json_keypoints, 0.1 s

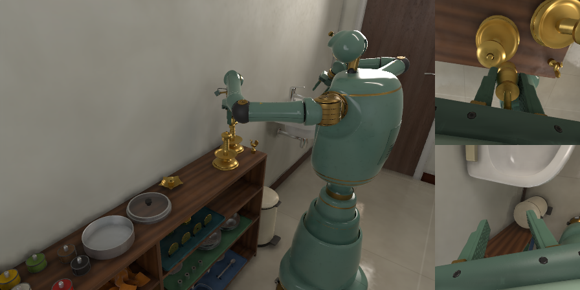R 358 -482 1076, 50 -2 -86, -81 -37 -46, 56. L 531 191 1040, -1 1 -100, -4 -100 -1, 31. Base. Camera -288 1341 1621, 55 -70 -45, -78 -63 2
{"right": {"points": [297.2, -479.9, 1179.5, 388.4, -468.2, 1093.6, 327.1, -496.3, 1058.4]}, "left": {"points": [532.0, 190.3, 1160.3, 529.7, 165.7, 1040.2, 531.7, 216.5, 1040.5]}, "base": [0.0, 0.0, 0.000]}

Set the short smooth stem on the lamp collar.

{"right": {"points": [296.9, -479.7, 1179.7, 388.2, -468.0, 1093.7, 326.8, -496.1, 1058.5]}, "left": {"points": [535.3, 207.2, 1158.9, 533.8, 198.0, 1038.8, 534.6, 218.0, 1039.0]}}
